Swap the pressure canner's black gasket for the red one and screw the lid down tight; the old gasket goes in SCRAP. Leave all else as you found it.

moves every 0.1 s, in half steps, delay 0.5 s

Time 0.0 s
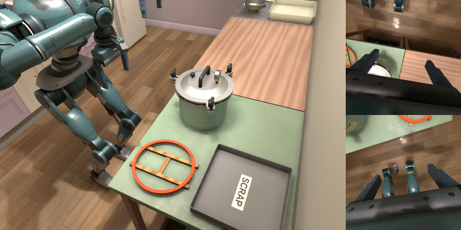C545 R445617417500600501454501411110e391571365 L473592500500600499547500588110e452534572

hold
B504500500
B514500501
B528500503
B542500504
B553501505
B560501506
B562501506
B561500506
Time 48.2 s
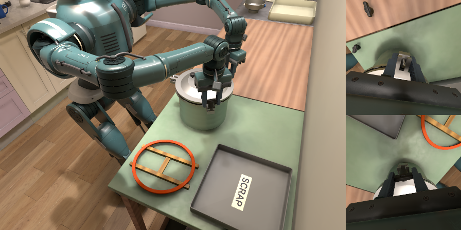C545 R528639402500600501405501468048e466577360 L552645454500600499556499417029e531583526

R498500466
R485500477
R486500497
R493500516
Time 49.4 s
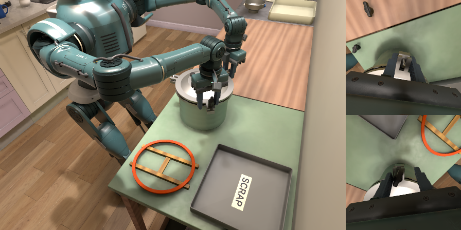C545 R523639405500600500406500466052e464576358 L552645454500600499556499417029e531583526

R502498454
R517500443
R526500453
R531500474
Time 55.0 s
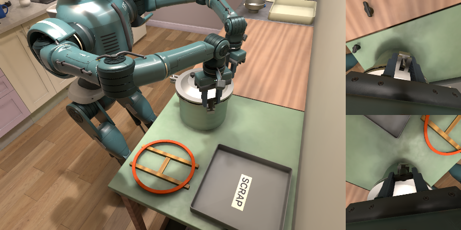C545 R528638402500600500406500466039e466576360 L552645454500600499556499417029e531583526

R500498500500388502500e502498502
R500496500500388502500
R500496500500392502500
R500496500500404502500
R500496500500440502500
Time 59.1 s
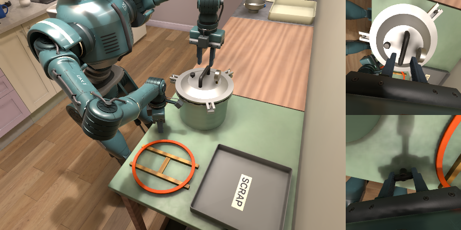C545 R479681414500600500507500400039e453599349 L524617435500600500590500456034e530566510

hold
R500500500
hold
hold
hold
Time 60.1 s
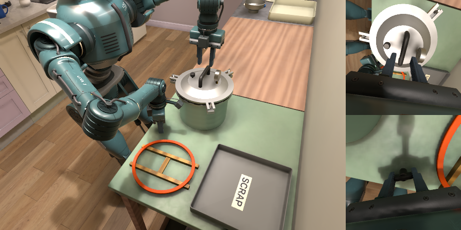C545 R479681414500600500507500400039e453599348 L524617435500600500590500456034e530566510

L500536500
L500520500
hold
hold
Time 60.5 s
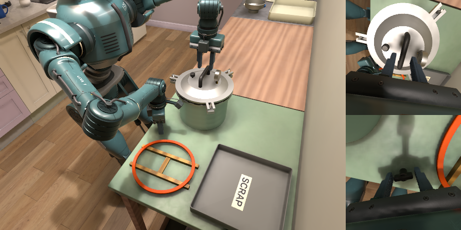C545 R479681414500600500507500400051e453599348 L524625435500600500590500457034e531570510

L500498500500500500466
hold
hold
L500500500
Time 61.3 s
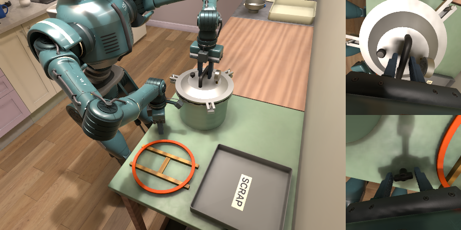C545 R479681414500600500507500400051e453599348 L524631435500600500590500457018e531573510

L500488500
L500474500
L500456498e496476502
R498498500 L500446502e494468506
R498488500 L507438524
R498472500 L515442553
R500442502 L524464581
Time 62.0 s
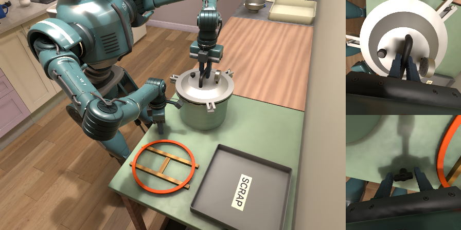C545 R479681414500600500507500400051e453600348 L524629435499600500590501457014e531572510

R500414502 L529486598
R500400500 L531496604e481508601
R498396500500504500500 L529496606e473508603
R498394502500524500500 L529494606e467512596
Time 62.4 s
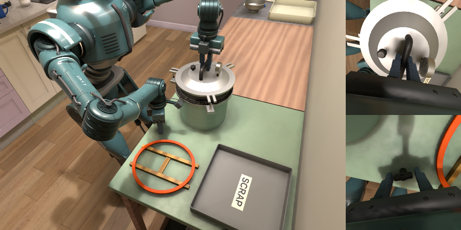C545 R478679414500600500507500400051e453598348 L525620438500600500590500457014e530567516

R500394502500546500497 L531494606e461518594
R508398504500564500500 L531494606e457520586
R517404511500578500488 L529496606e454522580
R539426526500590500500 L529496602e452522572
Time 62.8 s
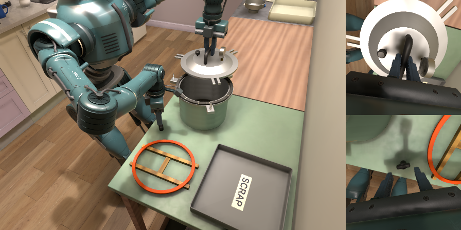C545 R479661414500600500507500400051e451587346 L532617459500600500590500456014e526569537

R560452539500596500483 L527496596e453518562
R572478546500592500500 L522494573
R574492546502584498491 L513494549
R556500535502562498500e536488544 L507494522
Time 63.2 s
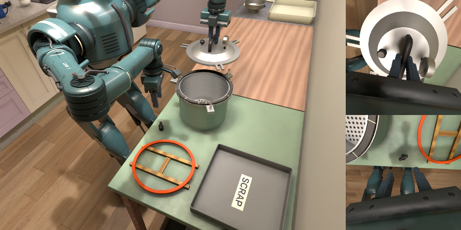C545 R480638415500600500470500404043e451575346 L538617482500600500590500456014e517573556

R535502522500540498500e522488531 L502494506500500500500
R518500509500520498500e511496517
hold
hold
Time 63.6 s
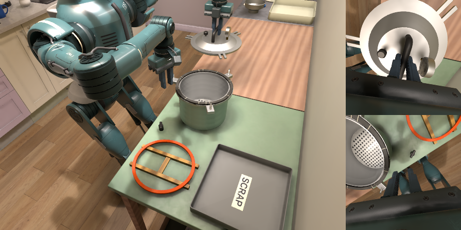C545 R493629423499600499417499444018e462570357 L544617500500600500590500457014e509577566

hold
hold
hold
R498512500
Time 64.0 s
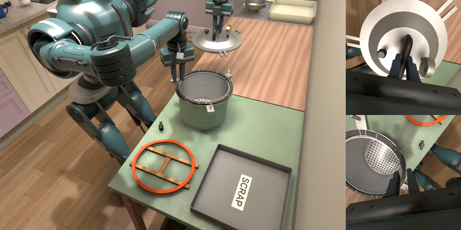C545 R500629427500600500405500468018e465568361 L545618502500600500590500457014e509577567

R496526500
R496544500
R496554500
R496548502
R498532500
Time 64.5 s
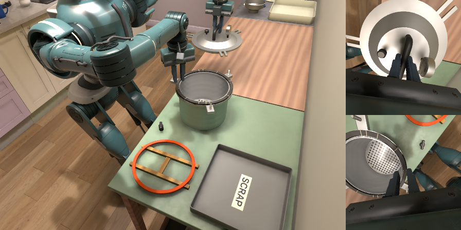C545 R500629427500600500406500467018e465569361 L545617502500600500590500457014e509577567

R498514500
R500504500
R500500500
hold
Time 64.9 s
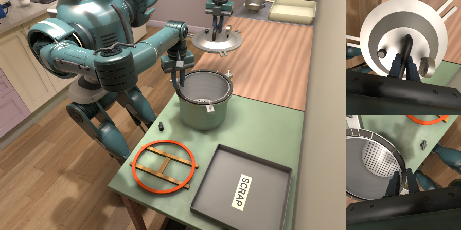C545 R499639427500600500406500467018e466574361 L545618502500600500590500457014e509577567

hold
hold
R500504500
R500506500
R498506500
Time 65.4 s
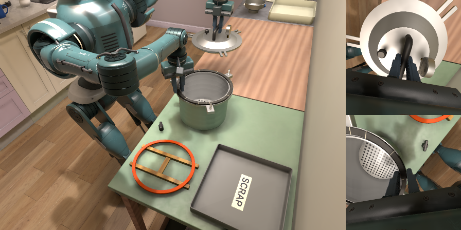C545 R499642428500600500406500467018e466575361 L545618502500600500590500457014e509577567

R498504500
R498506498
R500506498
R500500500
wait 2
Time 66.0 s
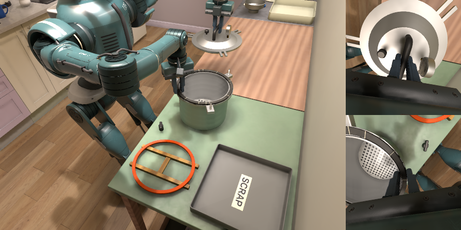C545 R499643428500600500406500467018e466576361 L545618502500600500590500457014e509577567

hold
hold
hold
R498500498500500500483
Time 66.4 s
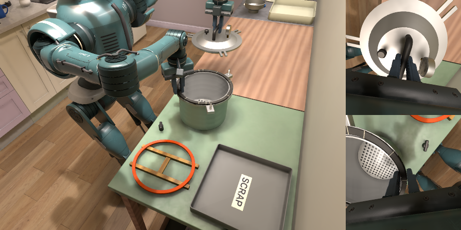C545 R499643428500600500406500467018e466576361 L545618502500600500590500457014e509577567

hold
hold
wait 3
R500488500
R500474502
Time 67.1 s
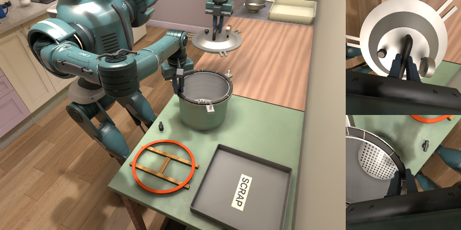C545 R499643427500600500406500467012e466576361 L545618502500600500590500457014e509577567

R504458502
R506446502
R508434502
R510424505
R512414507
R512406503
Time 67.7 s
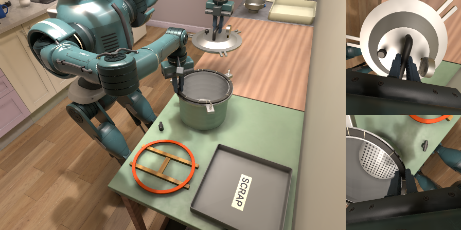C545 R499639428500600500406500467012e466574361 L545618502500600500590500457014e509577567

R515408485
R518418463
R522448433
R525478409
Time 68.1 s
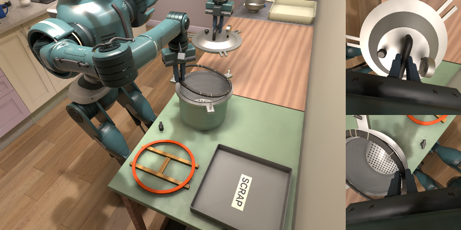C545 R501625428500600500406500467012e465566362 L545618502500600500590500457014e509577567

R527496395500502500500e462508456
R526500393e462510458
R525500395e466510464
R525500395
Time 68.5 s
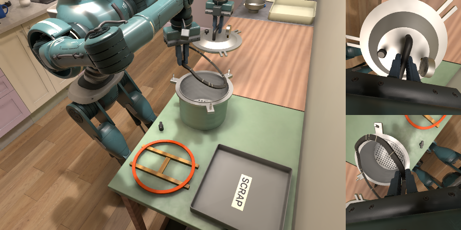C545 R505607423500600500406500467012e461560360 L545618502500600500590500457014e509577567

R526500393
R525500395
R525510397
R525522399
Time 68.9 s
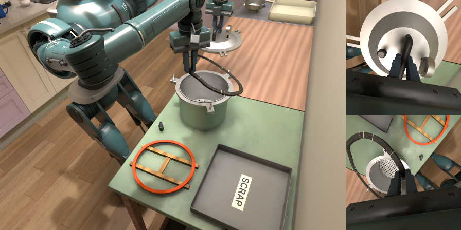C545 R511606401500600500405500468012e454562352 L545617502500600500590500457014e509577567

R523542407
R522558415
R520572423
R518578429
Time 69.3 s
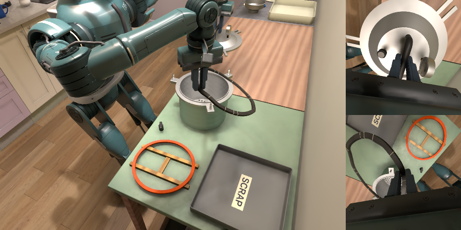C545 R516606379500600500405500468012e449565347 L545618502500600500590500457014e509577567

R515582435
R515584435
R517582437
R515576439
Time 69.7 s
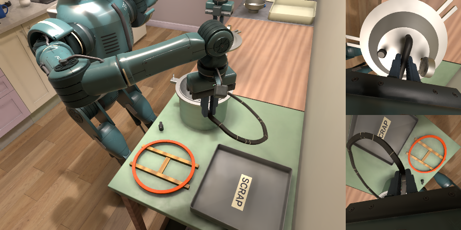C545 R522619357500600500405500468012e448572345 L545618502500600500590500457014e509577567

R512558453
R508536470
R503516486
hold
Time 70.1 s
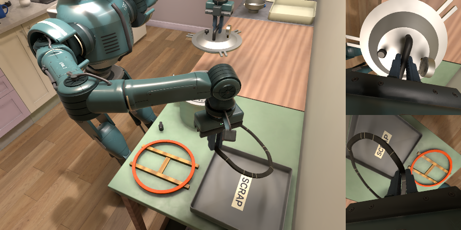C545 R525635345500600500405500468012e450581345 L545617502500600500590500457014e509577567

hold
hold
hold
hold
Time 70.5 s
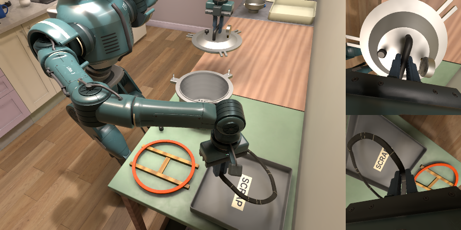C545 R527646336500600500405500468012e453585347 L545618502500600500590500457014e509577567

R500496500
hold
hold
hold
R500514498
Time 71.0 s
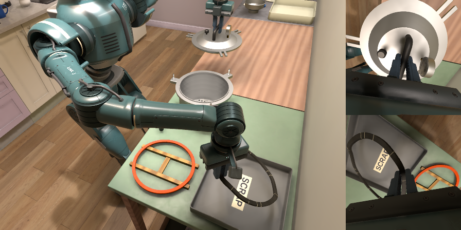C545 R527646336500600500405500468012e453585347 L545618502500600500590500457014e509577567

R502530496
R502552494
R502566494
R494572494
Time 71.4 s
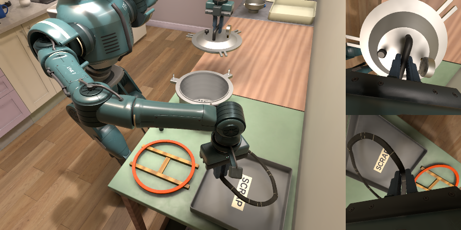C545 R527646336500600500405500468012e453585347 L545618502500600500590500457014e509577567

R488568493
R484562493
R486556495
R490550495
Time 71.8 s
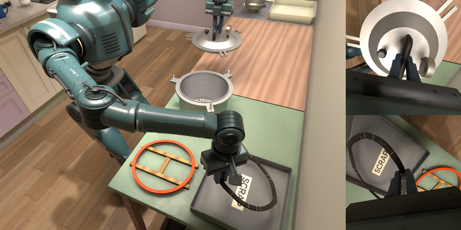C545 R528656335500600500405500468012e454590348 L545618502500600500590500457014e509577567

R492544498500502500500
R496536498
R496532500
R498526500
